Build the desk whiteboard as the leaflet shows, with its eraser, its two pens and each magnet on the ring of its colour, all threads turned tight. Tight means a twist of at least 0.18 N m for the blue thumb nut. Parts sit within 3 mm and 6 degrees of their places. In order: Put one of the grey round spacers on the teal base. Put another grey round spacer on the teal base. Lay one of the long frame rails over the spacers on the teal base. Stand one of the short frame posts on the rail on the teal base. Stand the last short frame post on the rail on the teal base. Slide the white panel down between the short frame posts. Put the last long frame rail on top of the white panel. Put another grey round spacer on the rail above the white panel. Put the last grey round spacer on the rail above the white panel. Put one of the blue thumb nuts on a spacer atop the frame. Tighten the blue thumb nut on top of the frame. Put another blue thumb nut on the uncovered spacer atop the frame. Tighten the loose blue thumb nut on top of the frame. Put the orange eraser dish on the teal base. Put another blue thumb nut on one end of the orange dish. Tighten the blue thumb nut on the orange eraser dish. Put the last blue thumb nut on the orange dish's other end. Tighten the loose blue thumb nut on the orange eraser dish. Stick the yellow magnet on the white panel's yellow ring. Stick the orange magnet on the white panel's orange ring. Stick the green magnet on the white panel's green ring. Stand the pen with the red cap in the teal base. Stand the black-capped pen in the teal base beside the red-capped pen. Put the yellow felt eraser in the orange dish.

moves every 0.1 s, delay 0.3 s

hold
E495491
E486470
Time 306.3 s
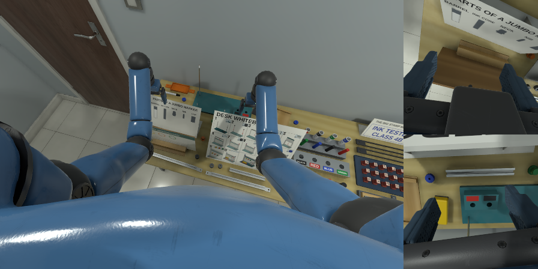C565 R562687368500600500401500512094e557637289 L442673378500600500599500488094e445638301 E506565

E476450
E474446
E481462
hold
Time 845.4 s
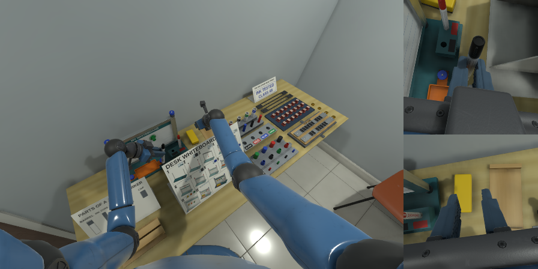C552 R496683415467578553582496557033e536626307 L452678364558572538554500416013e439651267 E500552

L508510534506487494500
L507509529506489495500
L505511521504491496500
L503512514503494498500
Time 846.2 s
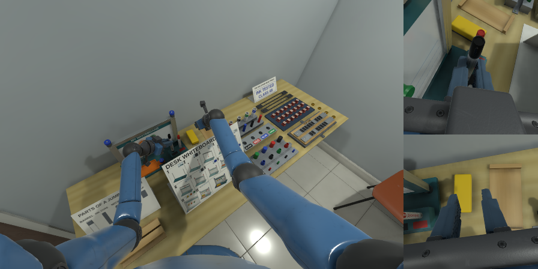C552 R496683415467578553582496557033e536626307 L458687387553557563576500435013e440650272 E500552

hold
hold
L500501499
L500500499
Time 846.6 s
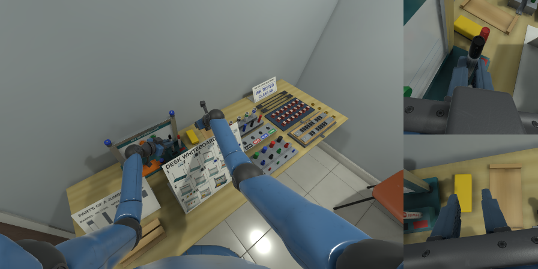C552 R496683415467578553582496557033e536626308 L458689388553556564577501436013e440650273 E500552

L500499499
L499498498
hold
hold
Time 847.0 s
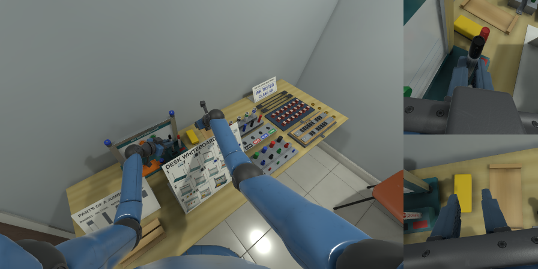C552 R496683415467578553582496557033e536626307 L458689388553556564577500436013e440650272 E500552

hold
L500500500
L500502500
L500503500
L500503500
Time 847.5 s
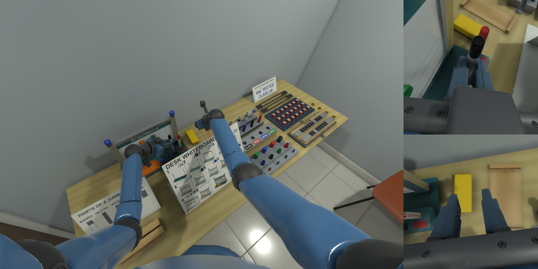C552 R496683415467578553582496557033e536626307 L457689388553557563577500436013e440650272 E500552

hold
L500500500
hold
hold
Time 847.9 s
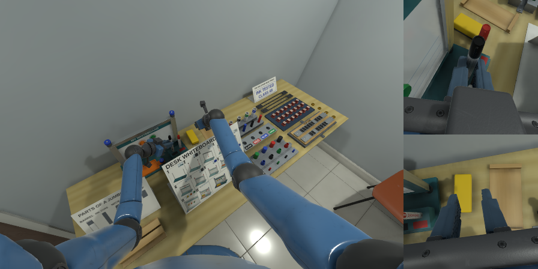C552 R496683415467578553582496557033e536626307 L457690388553556563577500436013e440650272 E500552

L500501500
L500503500
L500505500
L500505500
L500505500
L500505499
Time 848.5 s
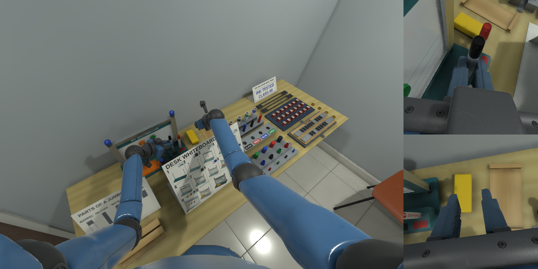C552 R496683415467578553582496557033e536626307 L457691388553556563577500436013e440650272 E500552

L500505499
L500505499
L500504500
L500504500
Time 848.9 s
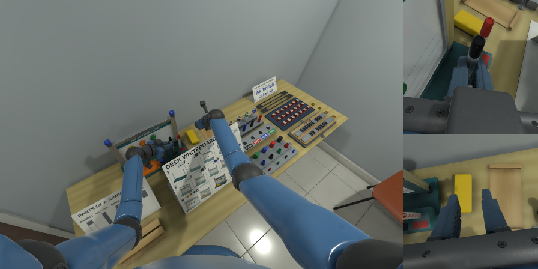C552 R496683415467578553582496557033e536626307 L457694388553556563577500436013e440650272 E500552

L500505500
L500506500
L500505500
L500505499
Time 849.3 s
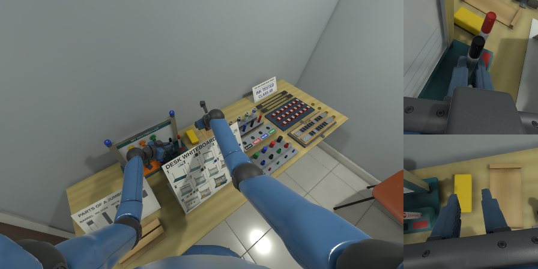C552 R496683415467578553582496557033e536626307 L457696388553556563577500436013e440650273 E500552

L500504499
hold
hold
hold
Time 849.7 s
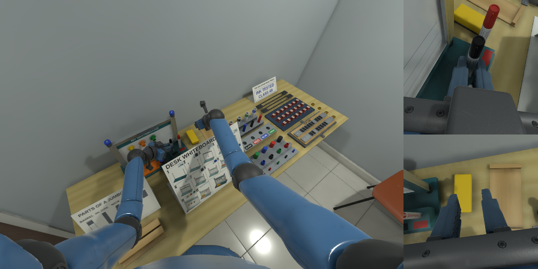C552 R496683415467578553582496557033e536626307 L457698388553556563577500436013e440649273 E500552

L500501500499500500510
L500501500499500500509
hold
hold
hold
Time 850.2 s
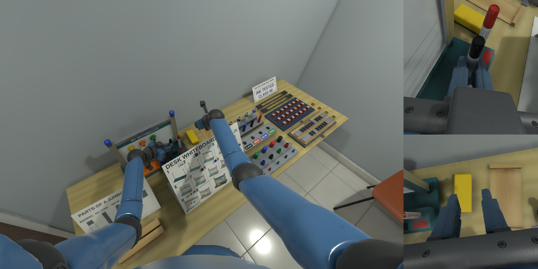C552 R496683415467578553582496557033e536626307 L457698388553556563577500436013e440649273 E500552

hold
hold
hold
R509491504502498497500 L493493491
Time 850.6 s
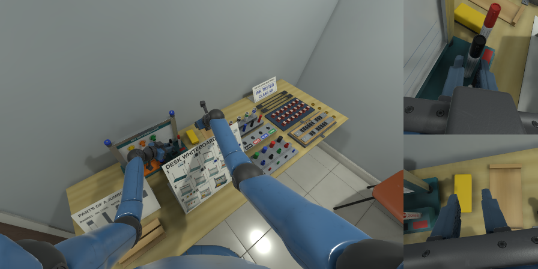C552 R496683415467578553582496557033e536626307 L457699388553557563577500436022e440649273 E500552

R519481509503495494500 L487486483501500500500
R529474509504493491500 L485483480
R536471507505492488500 L486482482
R540472504505492487500 L489479488501502501500
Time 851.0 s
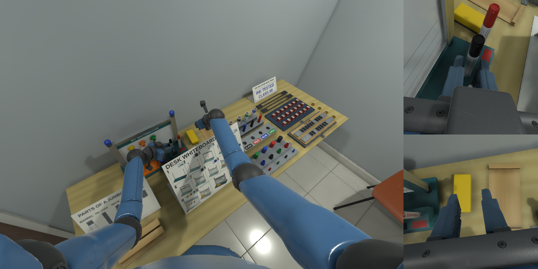C552 R496682415468578553582495557033e536626307 L457698387553557563577500436022e440650272 E500552

R541472502504491487500 L493477493501503502500
R540473498503490486500 L497478495498504503500
R538474495503489486500 L500480494495505503500
R535475492503489486500 L502483492493504501500
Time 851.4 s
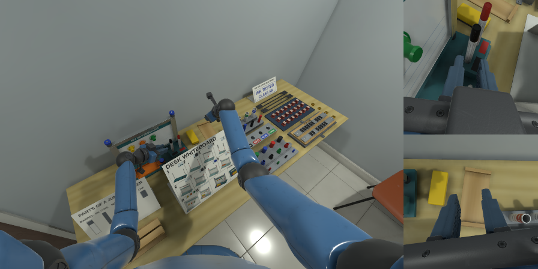C552 R512669419475579556572477565033e541627308 L450689379553556563576501435022e439652265 E500552

R533476489503490486500 L504487490491503500500
R532478485502490486500 L505486492490502499500
R532480482501490486500 L504485495492501500500
R532484479500490486500 L501493496494500501500
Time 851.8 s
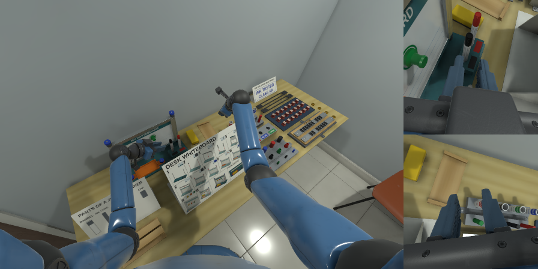C552 R529658417483581556554460574033e547629306 L449680376555562556572500431022e439651266 E500552

R532490474499489487500 L497501496496500502500
R532497468497489487500 L497502497498501502500
R531505463496489488500
R526511461495489491500 L500500499
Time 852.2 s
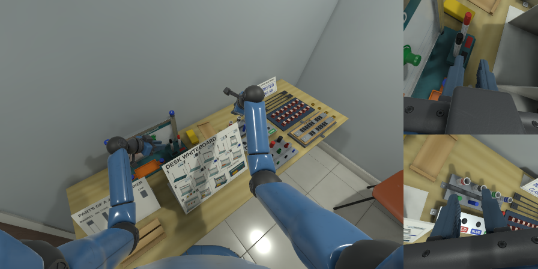C552 R543649409492582556532449580033e551633303 L451676373555568548571491430022e438651269 E500552

R521515463494490493500
R515517467494492495500
R511516472494493496500
R507514478495494498500
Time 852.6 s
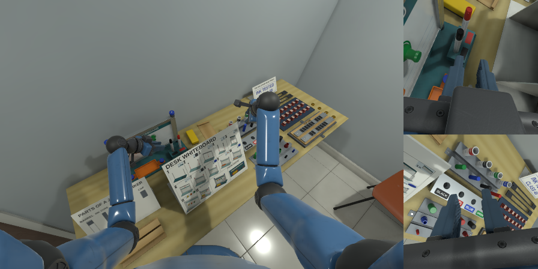C552 R555649396497586552511449585033e555639294 L450676373554570546571491430022e438650270 E500552

R505511483496495499500
R502505491
R500501497
hold
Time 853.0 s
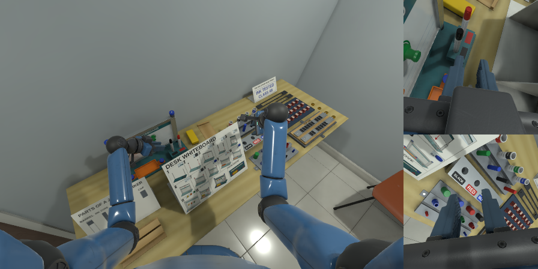C552 R562657381497590543496457590033e557644287 L450676373554570546571491430022e438650270 E500552

R500500500
L500499500
R500495500e500495500 L500495500e500495500
R500487500e500487499 L500487500e500486500
R500479500e500480500 L500479500e500480500
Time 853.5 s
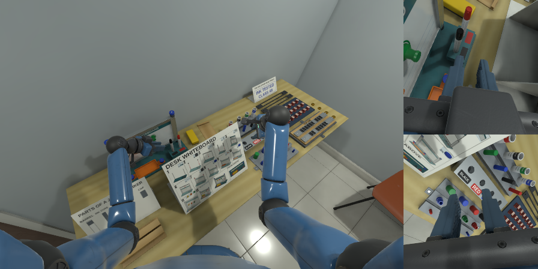C552 R562658378496591542493458591033e557644285 L450676373554570546571491430022e438650270 E500552

R500475499e500478501 L500475499e500479500
R500475499e500479501 L500475499e500479501
R500478500e500480500 L500478500e500479500
R500485500e500481497 L500485500e500480499
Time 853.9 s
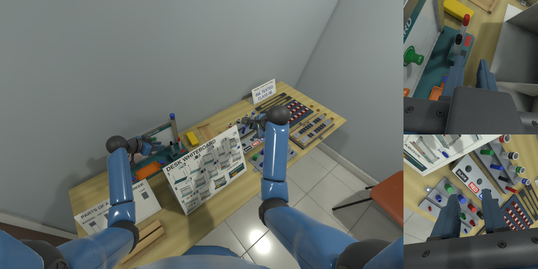C552 R562657379496591542493458591033e557645285 L450676373554570546571491430022e438652270 E500552

R500494500e500489497 L500494500e500488499
hold
hold
hold
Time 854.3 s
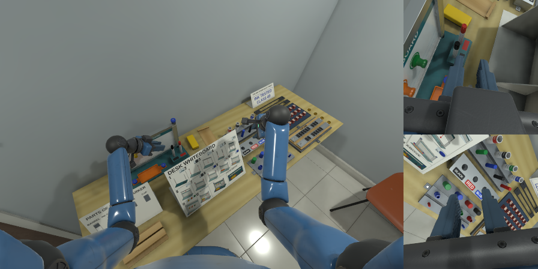C552 R562658379496591542493458591033e557645285 L450676373554570546571492430022e438651270 E500552

hold
hold
B500499504
B500497512
B500494521
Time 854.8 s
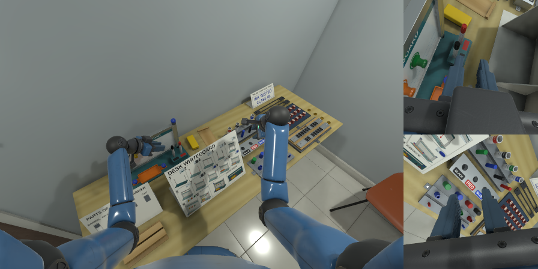C552 R562658378496591542493458591033e557644285 L450677373554570546571491430022e438650270 E500552

B500491529
L501499500 B501489536
B501487544
B501485551
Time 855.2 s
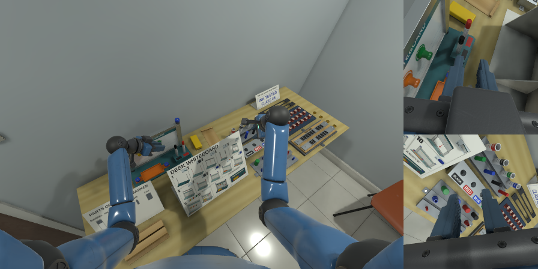C552 R563658379496591542493458591033e558644284 L450677373554570546571491430022e438650270 E500552

B501483557
B501482562
B502481568
B502479572
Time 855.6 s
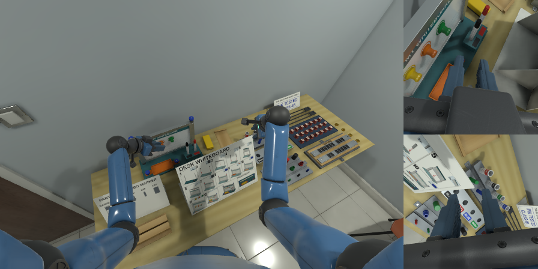C552 R562658379496591542493458591033e557644285 L450676373554570546571491430022e438650270 E500552

B502478576
B502478578
B502477580
B502476581
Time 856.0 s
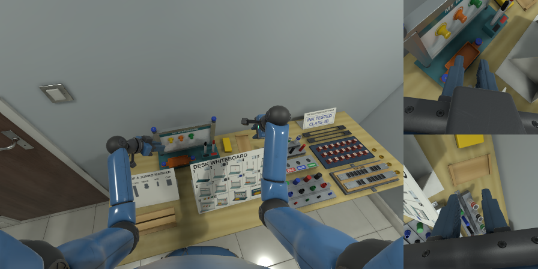C552 R563658379496591542493458591033e558644283 L450676373554570546571491430022e438650272 E500552

B502477581
B502477580
B502478578
B502478576
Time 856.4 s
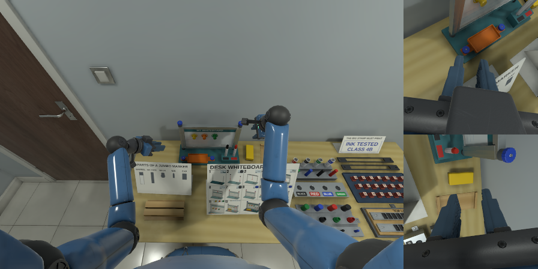C552 R562658379496591542493458591033e558644283 L450676373554570546570491430022e438650272 E500552

B502479572
B502480568
B502482562
B501484556
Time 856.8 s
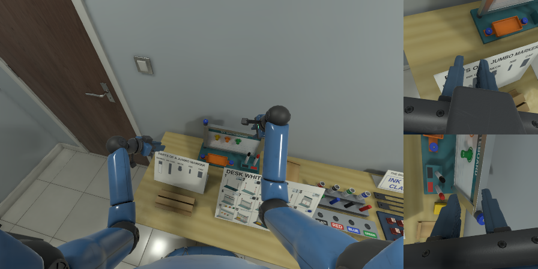C552 R562658379496591542493458591033e557644285 L450676373554570546570491430022e438650270 E500552

B500486550
B500488544
B501490537
B501492528
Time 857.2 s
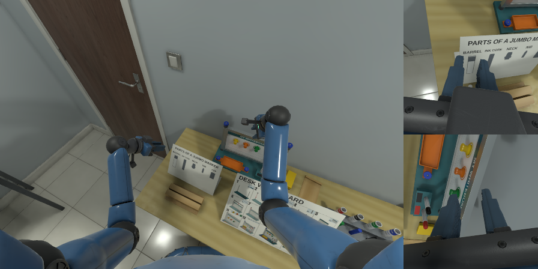C552 R562658378496591542494458591033e557644284 L450676373554570546571491430022e438650271 E500552

B500494520
B500496512
hold
hold
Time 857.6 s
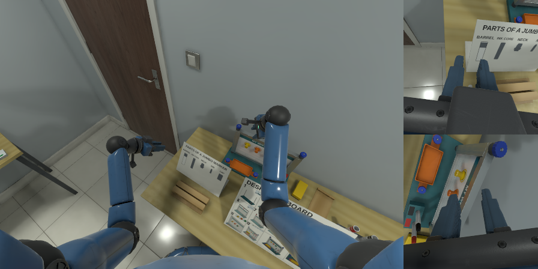C552 R562658379496591542493458591033e557644285 L450676373554570546571491430022e438650270 E500552

hold
hold
hold
hold
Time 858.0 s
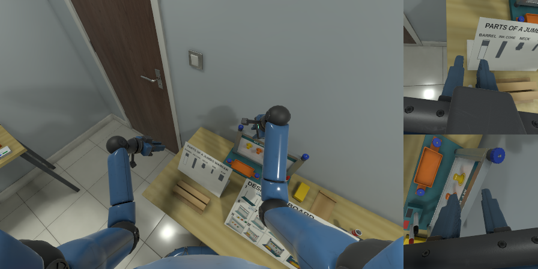C552 R562658379496591542494458591033e557644285 L450676373554570546571491430022e438650270 E500552

R511504490498502498500
R523507478496504497540
R532508470495505495540
R537508465494506494540
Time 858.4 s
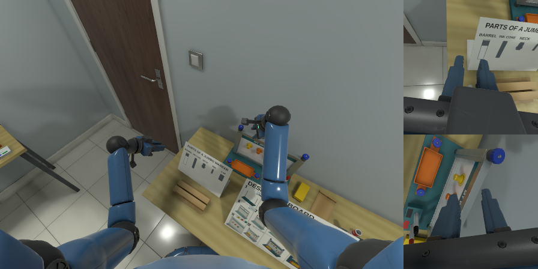C552 R563658378497591541494459591033e557644285 L450676373554570546571491430022e438650270 E500552

R541506462495506493540
R542502462496505492537
R543496464497503490500
R545491468498501488500
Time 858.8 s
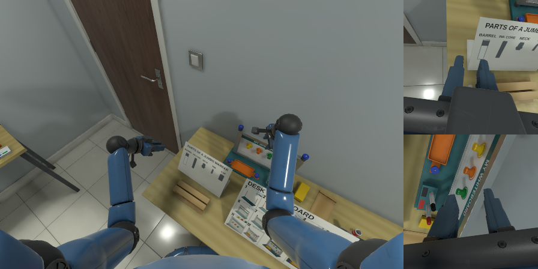C552 R578662364507594534498466594045e559647278 L450676373554570546571491430022e438650270 E500552

R545486475498498487500
R544482482499494486500
R540481490498490486500
R536483495497488486500
